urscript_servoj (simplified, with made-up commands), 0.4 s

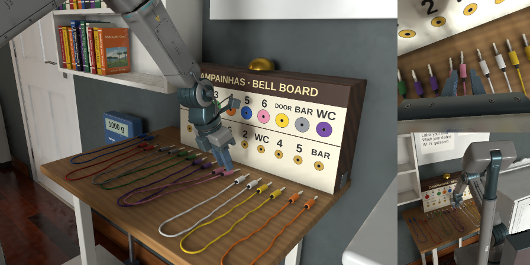R joints -8 50 -5 94 -6 12 16, 702 35 40, 42 -4 -91, -10 -100 0, 24. Torso joints 575. Camera 160 -542 394, 58 75 -32, 79 -61 1
servoj([-0.1401, 0.8655, -0.0846, 1.6493, -0.0965, 0.2023, 0.2844])
rq_move(199)
set_torso([0.575])

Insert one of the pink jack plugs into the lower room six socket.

servoj([-0.1361, 0.9205, -0.0849, 1.6218, -0.0946, 0.1713, 0.2845])
